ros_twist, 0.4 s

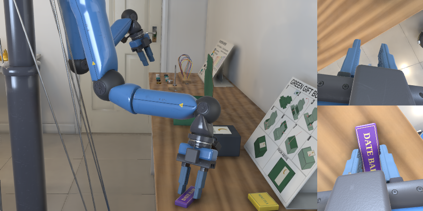R 313 -556 820, -27 -26 -93, -70 72 1, 35. L 430 330 1030, 42 0 -91, -79 -50 -36, 34. Base. Camera -28 -1392 1304, 28 92 -27, 96 -28 2

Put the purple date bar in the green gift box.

right_twist: {linear: {x: -0.001, y: -0.001, z: 0.033}, angular: {x: 0.00, y: 0.00, z: 0.00}}
right_gripper: {position: 0.032}
left_twist: {linear: {x: 0.000, y: 0.000, z: 0.000}, angular: {x: 0.00, y: 0.00, z: 0.00}}
left_gripper: {position: 0.034}
cmd_vel: {linear: {x: 0.000, y: 0.000}, angular: {z: 0.000}}
